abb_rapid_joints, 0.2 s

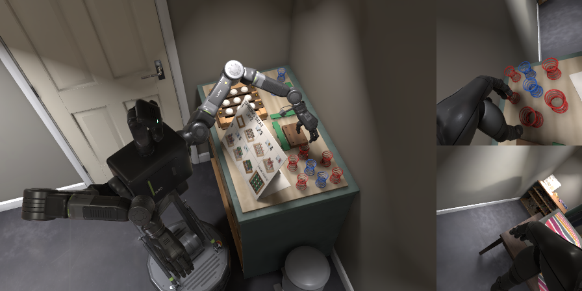R joints -10 145 39 114 -63 58 -124, 397 -174 464, 0 0 -100, 100 0 0, 96, tips 15 -12 123, 21 106 124, 4 106 125, -13 107 122, -28 104 102. L joints 46 115 -75 84 142 -39 -51, 256 687 188, 0 -1 -100, -100 -3 0, 61, tips 15 -9 124, 23 -85 126, 6 -85 126, -10 -40 66, -22 -40 59. Torso joints 369. Base. Camera 871 -322 1607, -49 37 -79, 68 73 -8
T_ROB_R: MoveAbsJ [-9.6,145.5,39.0,113.8,-63.0,58.4,-124.4], vmax, fine, tool0;
T_ROB_R: g_MoveTo 96.0;
T_ROB_R: Set_thumb [14.9,-12.0,123.1];
T_ROB_R: Set_index [21.1,105.6,124.2];
T_ROB_R: Set_middle [3.9,106.3,125.3];
T_ROB_R: Set_ring [-12.5,106.7,121.6];
T_ROB_R: Set_little [-28.2,104.3,102.2];
T_ROB_L: MoveAbsJ [46.3,114.7,-75.5,83.5,142.4,-38.7,-51.2], vmax, fine, tool0;
T_ROB_L: g_MoveTo 61.3;
T_ROB_L: Set_thumb [14.9,-8.6,124.3];
T_ROB_L: Set_index [23.3,-84.6,125.5];
T_ROB_L: Set_middle [6.2,-85.2,125.6];
T_ROB_L: Set_ring [-9.8,-39.7,66.2];
T_ROB_L: Set_little [-21.5,-39.5,59.1];
Set_torso [368.8];
Set_base [0.0,0.0,0.0];

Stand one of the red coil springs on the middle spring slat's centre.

T_ROB_L: MoveAbsJ [42.6,112.9,-79.9,86.5,141.1,-25.2,-42.4], vmax, fine, tool0;
T_ROB_L: g_MoveTo 61.6;
T_ROB_L: Set_thumb [15.0,-8.3,124.5];
T_ROB_L: Set_index [23.3,-84.4,125.6];
T_ROB_L: Set_middle [6.2,-85.3,125.6];
T_ROB_L: Set_ring [-9.8,-39.6,66.2];
T_ROB_L: Set_little [-21.3,-39.4,58.5];
